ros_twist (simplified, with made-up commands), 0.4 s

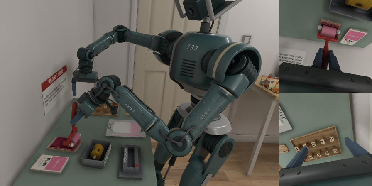R 472 -294 109, 0 0 -100, 91 -42 0, 110. L 558 -9 125, 56 -31 -77, 49 87 0, 18. Base. Camera 615 698 520, -38 -85 -37, -92 38 7

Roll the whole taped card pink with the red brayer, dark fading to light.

right_twist: {linear: {x: 0.000, y: 0.000, z: 0.000}, angular: {x: 0.00, y: 0.00, z: 0.00}}
right_gripper: {position: 0.110}
left_twist: {linear: {x: 0.113, y: -0.062, z: -0.002}, angular: {x: 0.00, y: 0.00, z: 0.00}}
left_gripper: {position: 0.000}
cmd_vel: {linear: {x: 0.000, y: 0.000}, angular: {z: 0.000}}
